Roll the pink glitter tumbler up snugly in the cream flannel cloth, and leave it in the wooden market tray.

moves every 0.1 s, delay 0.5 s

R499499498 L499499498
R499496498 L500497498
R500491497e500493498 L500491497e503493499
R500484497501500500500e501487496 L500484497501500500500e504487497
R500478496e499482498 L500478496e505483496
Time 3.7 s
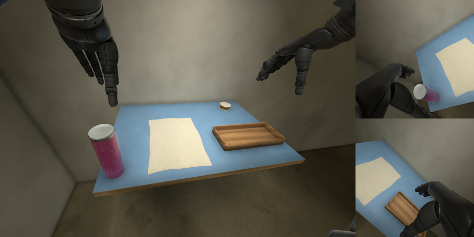C535 R581527344500600500461500592096t515488623i521606624m504606625r487607622l472604602e622544296 L473529318500600500538500408096t515512623i521394624m504394625r487393622l472396602e422521264 E478525

R500475497e496480501 L500475497e507483497
R499476499e497480500 L500477498e507483498
R499478499e499480498 L499479499e505483497
R499479499e500481498 L499480499e505482497
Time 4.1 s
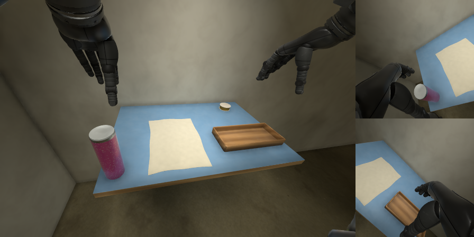C534 R581527345500600500461500592096t515488623i521606624m504606625r487607622l472604602e621544297 L472528319500600500539500408096t515512623i521394624m504394625r487393622l472396602e422521264 E478525

R500479498e499482498 L499480499e505482498
R499479498e499481498 L499479499e505482498
R499479499e499481499 L499479499e505482498
R499478500e499480499 L499479499e504482498
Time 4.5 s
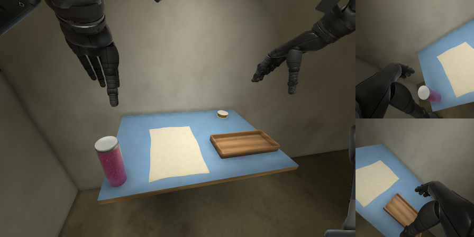C532 R578527351500600500461500592096t515488623i521606624m504606625r487607622l472604602e618545303 L470528323500600501539501408096t515512623i521394624m504394625r487393622l472396602e422523268 E478525

R499478499e499481499 L499479499e504482498
R499479499e499481498 L499479499e504482498
R499480499e499482499 L499480499e504483498
R499482499e499484499 L499483499e503484499
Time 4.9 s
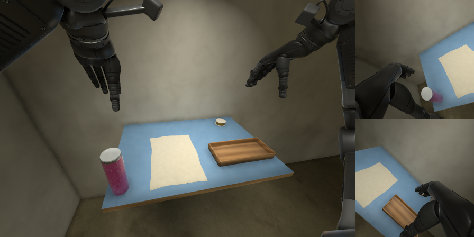C529 R576529356500600500461500592096t515488623i521606624m504606625r487607622l472604602e615547307 L468530329500600501539501408096t515512623i521394624m504394625r487393622l472396602e421526272 E478525

R499481499e499482499 L499482499e503483499
R499481499e500482498 L499481499e503483499
R499481499e500482499 L499481499500500500500e503483500
R499482499500500500500e501482498 L499483499e502484500
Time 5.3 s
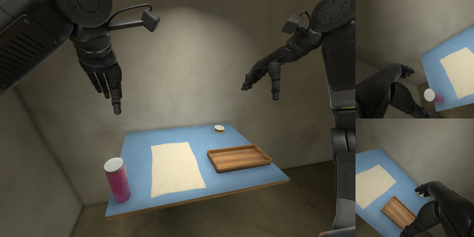C528 R574530360500600500461500592096t515488623i521606624m504606625r487607622l472604602e612548310 L466531332500600501539501408096t515512623i521394624m504394625r487393622l472396602e421528274 E478525

R498486499e503485496 L499487499e500486500
R499493499e504492496 L499494499
Re502498498
hold
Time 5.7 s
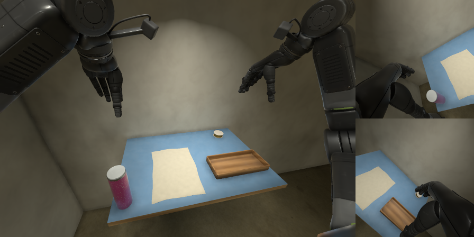C527 R573532363500600500461500592096t515488623i521606624m504606625r487607622l472604602e611549313 L465533335500600500539500408096t515512623i521394624m504394625r487393622l472396602e421531276 E478525

L499497498
hold
hold
E506511
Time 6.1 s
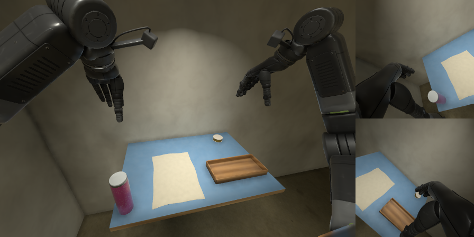C526 R573534364500600500461500592096t515488623i521606624m504606625r487607622l472604602e611550313 L464535337500600500539500408096t515512623i521394624m504394625r487393622l472396602e420533277 E478525

E521536
E540566
E552586
E552585
E538563
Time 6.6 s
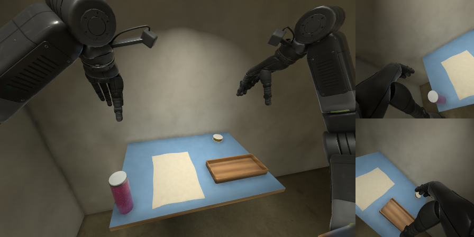C526 R573533364500600500461500592096t515488623i521606624m504606625r487607622l472604602e611550313 L464535336500600500539500408096t515512623i521394624m504394625r487393622l472396602e420532277 E478525

hold
hold
hold
hold
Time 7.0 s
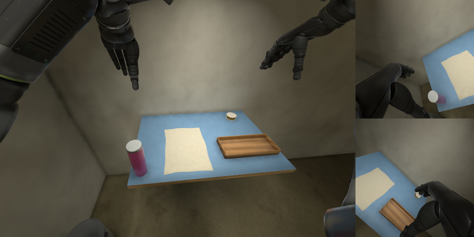C542 R594527353500600500477500597096t515488623i521606624m504606625r487607622l472604602e624544296 L483529344500600500523500403096t515512623i521394624m504394625r487393622l472396602e430526293 E487541

hold
hold
R491504500499500503500
R483511502499500506500e504505495
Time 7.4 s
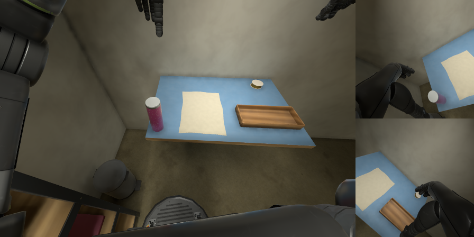C552 R606524345500600500487500599096t515488623i521606624m504606625r487607622l472604602e630541286 L495525348500600500513500401096t515512623i521394624m504394625r487393622l472396602e436523302 E493550

R474519504499500510500e506511493
R468523505498500514500
R464527506498499516500
R462528506498499516500
R461529506498500516500
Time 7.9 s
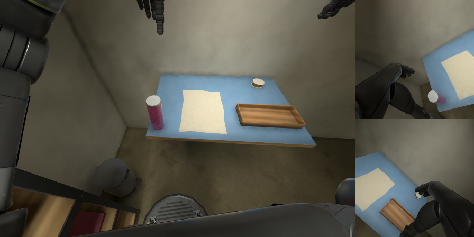C552 R604526346497600499487501599096t515488623i521606624m504606625r487607622l472604602e631542285 L495525348500600500513500401096t515512623i521394624m504394625r487393622l472396602e437523303 E493550

R460530507498500516500
R461529507498500517500
R461530507498500517500
R461530507498500516500
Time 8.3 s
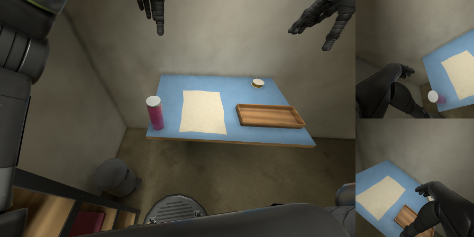C552 R590537349477597496486501599096t515488623i521606624m504606625r487607622l472604602e633549283 L495526348500600500513500401096t515512623i521394624m504394625r487393622l472396602e437523303 E493550

R461530507498500516500
R461530507498500517500e500513497
R460530506498500517500
R460531506498500516500
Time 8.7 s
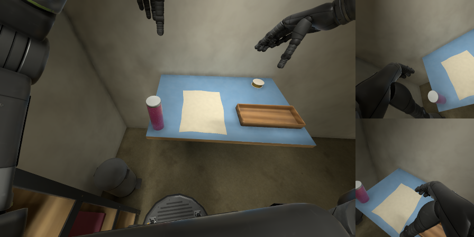C552 R572550352454589492486501599096t515488623i521606624m504606625r487607622l472604602e634556280 L495526348500600500513500401096t515512623i521394624m504394625r487393622l472396602e437523303 E493550

R461531507499500516500
R460531507499500516500
R460531507498500516500
R460532507498500516500
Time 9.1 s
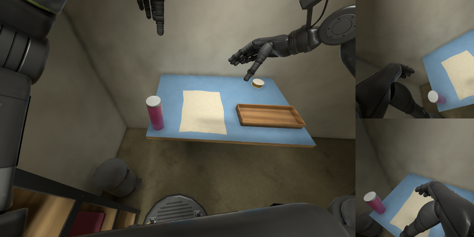C552 R555564355434575489485502599096t515488623i521606624m504606625r487607622l472604602e634562280 L495526348500600500513500401096t515512623i521394624m504394625r487393622l472396602e437523303 E493550

R460531507498500516500
R460531507498500516500e478534510
R460531507498500516500e474536509
R462530506498500515500
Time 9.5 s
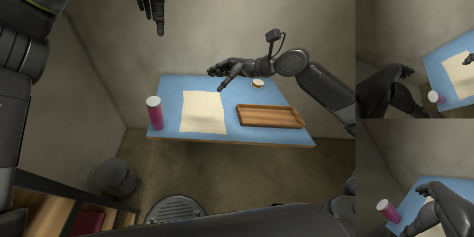C552 R537577358419557486484501599096t515488623i521606624m504606625r487607622l472604602e629573284 L495526348500600500513500401096t515512623i521394624m504394625r487393622l472396602e437523303 E493550

R465527505498500514500
R472521504499500511500
R480515502499500508500
R490506501
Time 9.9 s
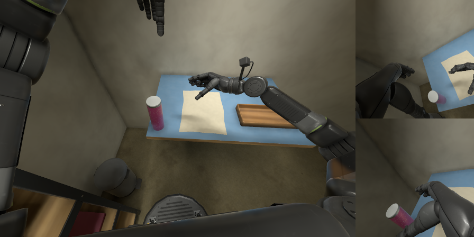C552 R519590361408535484483501599096t515488623i521606624m504606625r487607622l472604602e619588288 L495526348500600500513500401096t515512623i521394624m504394625r487393622l472396602e437523302 E493550

hold
R500499499
hold
R499500499
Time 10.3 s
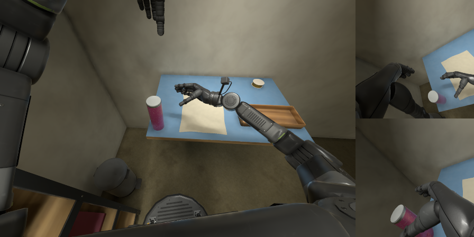C552 R506600363403516482482500598096t515488623i521606624m504606625r487607622l472604602e606603288 L495526348500600500513500401096t515512623i521394624m504394625r487393622l472396602e437523302 E493550

R495505498
R491514497
R487525496
R483532496
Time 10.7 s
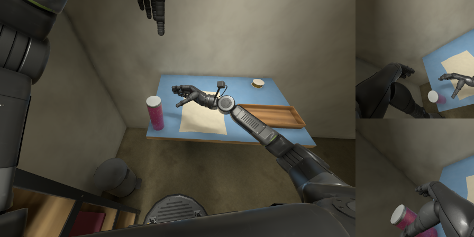C552 R504602364403514483482500598096t515488623i521606624m504606625r487607622l472604602e605604288 L495526348500600500513500401096t515512623i521394624m504394625r487393622l472396602e437523303 E493550

R478535495
R475533494
R473526494
R472519494
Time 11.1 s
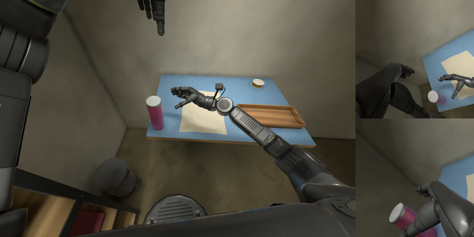C552 R502606363403514483482500598096t515488623i521606624m504606625r487607622l472604602e602608287 L495526348500600500513500401096t515512623i521394624m504394625r487393622l472396602e437523303 E493550

R471513494e481506503
R473509495e483503504
R477505496e486502504
R482503496e490502503
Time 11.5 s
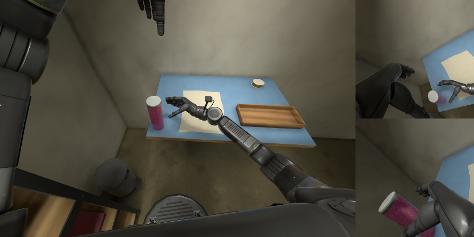C552 R493621361403514482482500598096t515488623i521606624m504606625r487607622l472604602e591616284 L495526348500600500513500401096t515512623i521394624m504394625r487393622l472396602e437523303 E493550

R490501497e495501502
Re499499501
hold
hold
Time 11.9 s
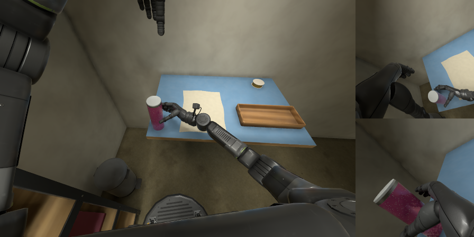C552 R481626359403514482482500598096t515488623i521606624m504606625r487607622l472604602e583619285 L495526348500600500513500401096t515512623i521394624m504394625r487393622l472396602e437523303 E493550

hold
hold
R499498499
R499497498
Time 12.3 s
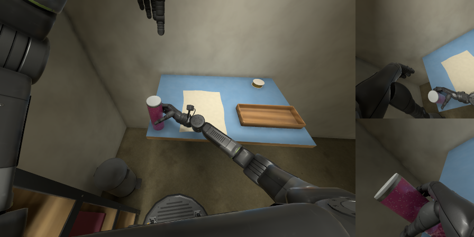C552 R478627359403514483482500598096t515488623i521606624m504606625r487607622l472604602e582619286 L495526348500600500513500401096t515512623i521394624m504394625r487393622l472396602e437523303 E493550

hold
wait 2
Rt500504501i500495501m500495500r500495500l500497502
hold
Rt500504501i500494501m500495500r500495500l500497502
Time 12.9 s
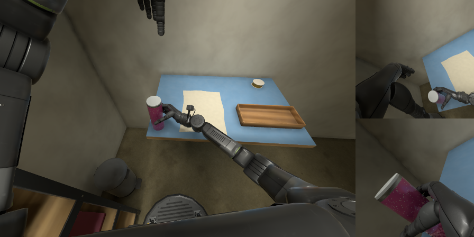C552 R478627358403514483482500598096t515488623i521606624m504606625r487607622l472604602e582618286 L495526348500600500513500401096t515512623i521394624m504394625r487393622l472396602e437523303 E493550

Rt500506500i500495500m500495500r500495500l500496502
Rt500506500i500495500m500495500r500495500
Rt500505500i500496500m500495500r500495500l500497501
Rt500505500i500495500m500495500r500495500
Rt500506500m500495500r500495500
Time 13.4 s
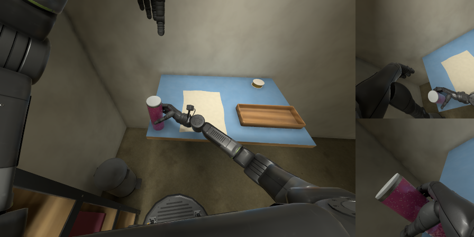C552 R478627358403514483482500598094t515492624i521601625m504602625r488602622l472602604e582618286 L495526348500600500513500401096t515512623i521394624m504394625r487393622l472396602e437523303 E493550

Rt500505500i500496500m500495500r500495500l500496502
Rt500505500i500501500m500495500r500495500l501491504
Rt500505500m500495500r500499500l501486503
Rt500505500m500499500r500501500l501491501
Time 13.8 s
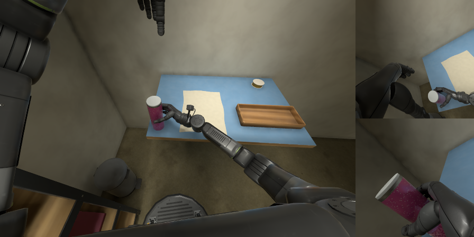C552 R478627358403514483482500598081t515498624i521594626m504596625r488596622l472597606e582618286 L495526348500600500513500401096t515512623i521394624m504394625r487393622l472396602e437523303 E493550

Rt500501500r499500500l500499500
Rt500515500i500492501m500497500r500498500l500502500
Rt501530496i500484500m500492499r500496500
Rt502539492i499480499m500488498r501494500l500498501
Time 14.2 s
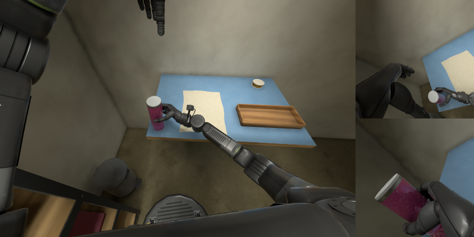C552 R478627358403514483482500598071t515505624i521592626m504590625r488590622l472591609e582618286 L495526348500600500513500401096t515512623i521394624m504394625r487393622l472396602e437523302 E493550

Rl500496501
Rt502538491i500480498m500485498r500493500
hold
Rt501538491
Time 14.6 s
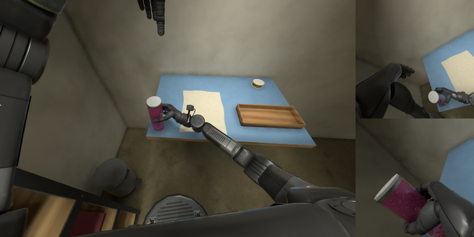C552 R478627358403514483482500598065t516509625i521589626m504589625r487590622l472588609e582618286 L495526348500600500513500401096t515512623i521394624m504394625r487393622l472396602e437523303 E493550

hold
R500495499
R500486499
R502474500
R507466500
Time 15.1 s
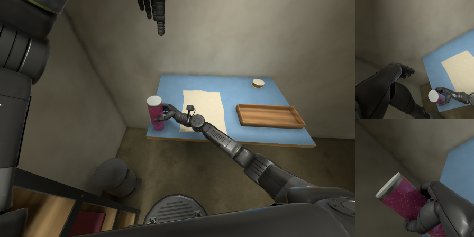C552 R478627358403514483482500598063t516510624i521587625m504588625r487589621l472587609e582618286 L495526348500600500513500401096t515512623i521394624m504394625r487393622l472396602e437523303 E493550

R511466501
R511472501e520479513
R508483500t500539491r501494500l502497500e512487507
Re505495502
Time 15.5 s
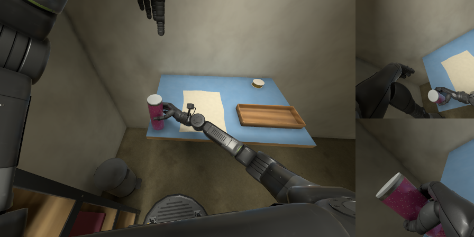C552 R478622358403514483483500598063t516510625i521587625m504588625r487589622l472587609e586615289 L495526348500600500513500401096t515512623i521394624m504394625r487393622l472396602e437523302 E493550

hold
hold
hold
B503499498
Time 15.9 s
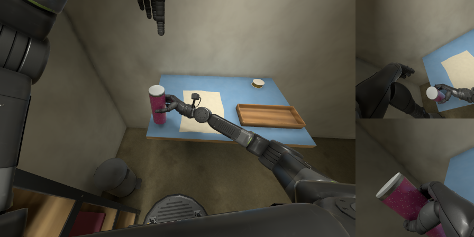C552 R483611359403514483483500598062t516510625i521587625m504588625r487589622l472587609e594606294 L495526348500600500513500401096t515512623i521394624m504394625r487393622l472396602e437523302 E493550

Rt499539491l500496501 B511494494
B522487487
B533481480
B542476475
B549472471
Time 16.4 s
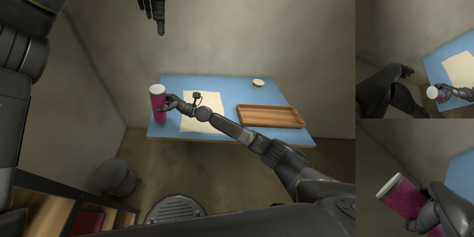C552 R483611359403514483482500598062t516510625i521587625m504588625r487589622l473587609e595606295 L495526348500600500513500401096t515512623i521394624m504394625r487393622l472396602e438523303 E493550

B552470469
B552469468
L500497495500500500500 B551469468
B547472471
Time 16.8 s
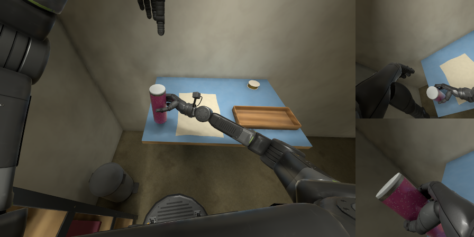C551 R483610360403515483483500598062t516510624i521587625m504588625r487589622l472587609e597606298 L495525348500600501513501401096t515512623i521394624m504394625r487393622l472396602e440523308 E493551

L500498496 B541477475
B532482481
B522488487
B510495494
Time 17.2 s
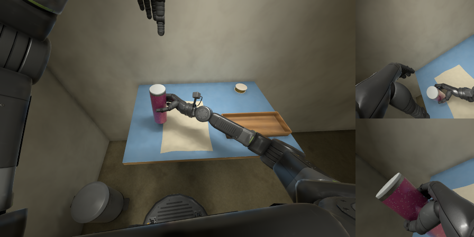C552 R483611359403514483483501598062t515510624i521587625m504588625r487589622l472587609e597606295 L495526348500600500513500401096t515512623i521394624m504394625r487393622l472396602e440523305 E493550

hold
hold
R499497498
hold
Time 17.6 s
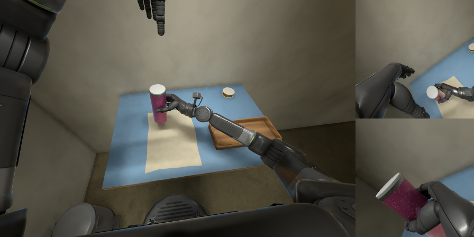C552 R482611358403514482482501598062t515510624i521587625m504588625r487589622l472587609e594606293 L495526347500600500513500401096t515512623i521394624m504394625r487393622l472396602e437522302 E493550

hold
hold
hold
hold
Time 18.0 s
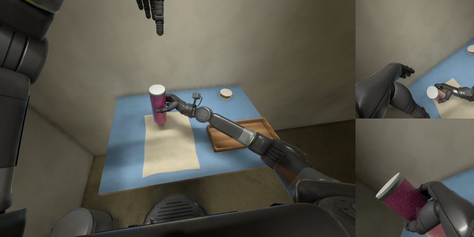C552 R483610359403514483482500598062t515510624i521587625m504588625r487589622l472587609e595606295 L495525347500600500513500401096t515512623i521394624m504394625r487393622l472396602e437523303 E493550

hold
R500499497501500496500e503495503 L493505496500502500500e489502498
R500500496502501493500e506491505 L486513495500504500500e475503496
R501500493503501489500e505497500 L477522491500505500500e460504491
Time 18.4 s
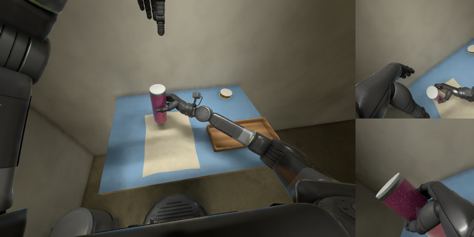C552 R483611359403514483482500598062t515510624i521587625m504588625r487589622l472587609e594606294 L495526348500600500513500401096t515512623i521394624m504394625r487393622l472396602e437523302 E493550

R500501491503501486500e500506494 L471528488500507500500e451504485
R501502490504502483500e497509494 L466532486500508500500e447506480
R501501490505502483500t499539491m502486499l502497501 L466532485500509499500e451516481
R503502491505502482500 L466534485499509499500e455525482
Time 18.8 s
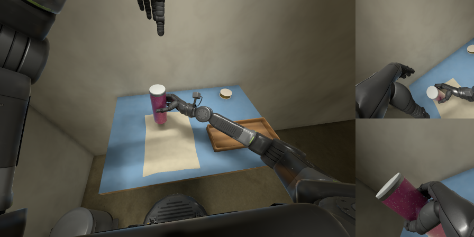C552 R483611359403518483483500598062t515510624i521587625m504588625r487589622l472587609e596604295 L494527347500600500511500401096t515512623i521394624m504394625r487393622l472396602e432523302 E493550

R503502492504502483500 L467534486499509500500
R503502492504502483500 L467535487500509500500
R502502490504502482500m500486498l500497501 L467534487500509500500
R501502489504501482500 L467533486500509500500
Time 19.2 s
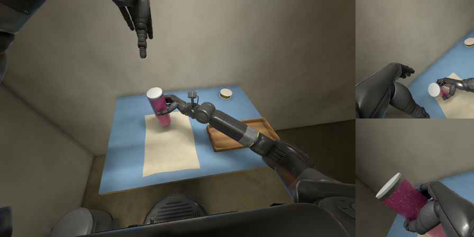C552 R484613355409539487485498599062t515510624i521587625m504588625r487589622l472587609e596607293 L482540342499600501500501400096t515512623i521394624m504394625r487393622l472396602e411527294 E493550

R501502490504501483500 L467533485500509500500
R502503491505502483500r500494500l501498500 L469534486499508500500
R502503491505502482500 L470536486499508500500
R501503490504501482500 L474538485500507500500
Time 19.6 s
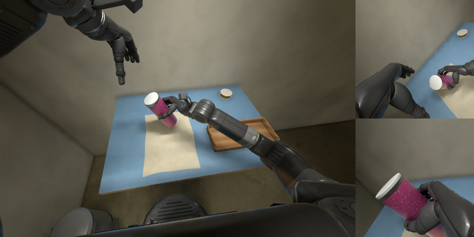C552 R486616352422562493487496599063t515510624i521587625m505588626r487589622l473587609e594607294 L467556337500600501487501401096t515512623i521394624m504394625r487393622l472396602e394540284 E493550

R502503490504501482500 L477540484500506500500
R502504490504502483500 L482542483500506500500
R502505491504502483500t501539491l500497501 L486543483500505500500
R502507491504502482500e483493512 L490545483500503500500
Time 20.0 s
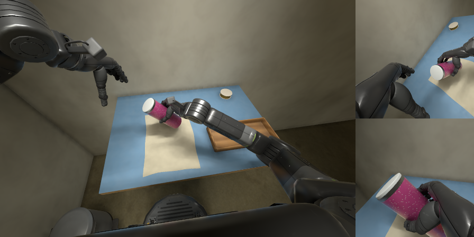C552 R488618349440580500489492599063t515510624i521587625m505588626r487589622l473588609e590605298 L454571331500600500474500403096t515512623i521394624m504394625r487393622l472396602e381551268 E493550

R502509491504502482500 L494545483500502500500
R502513491504501483500 L499545483
R501516491504501483500 L502545483
R501518492504502483500 L503543484
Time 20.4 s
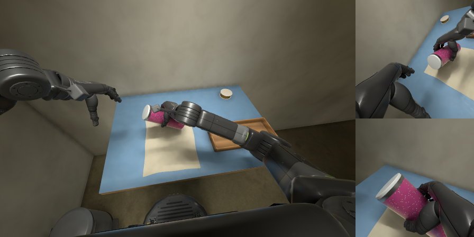C552 R489621346463593507489489599062t515510624i521587625m505588626r487589622l473588609e583603303 L444589324500600500465500406096t515512623i521394624m504394625r487393622l472396602e374558252 E493550

R501517492503502484500 L503540484
R501514494503501488500 L502531488
R502509496502501492500 L502520492
R502503497501500496500 L502509496
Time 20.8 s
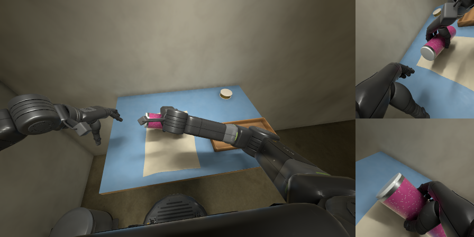C552 R491627342489598513488485598062t515510624i521587625m505588626r487589622l473587609e575602306 L442610317500600500462500407096t515512623i521394624m504394625r487393622l472396602e373562243 E493550

L502502498
R501498500500500500500 L501499499
hold
hold
